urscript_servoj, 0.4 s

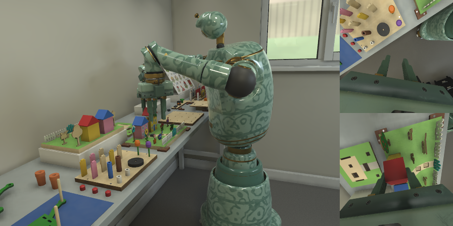R joints 113 18 -101 102 127 -97 51, 469 -33 105, 1 0 -100, -87 50 -1, 49. L joints 102 72 -73 110 146 -135 14, 453 380 187, 0 1 -100, -97 -26 0, 34. Torso joints 242. Base. Camera 499 1231 420, -10 -96 -25, -99 12 -5
servoj([1.9687, 0.3148, -1.7627, 1.7739, 2.2144, -1.6846, 0.8939]) # right
rq_move(141) # right
servoj([1.7816, 1.2542, -1.2743, 1.9170, 2.5418, -2.3485, 0.2381]) # left
rq_move(177) # left
set_torso([0.242])
set_base([0.000, 0.000, 0.0000])

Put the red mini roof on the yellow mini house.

servoj([1.9519, 0.3163, -1.7675, 1.7792, 2.1893, -1.6731, 0.8927]) # right
rq_move(164) # right
set_base([0.000, 0.000, 0.0003])
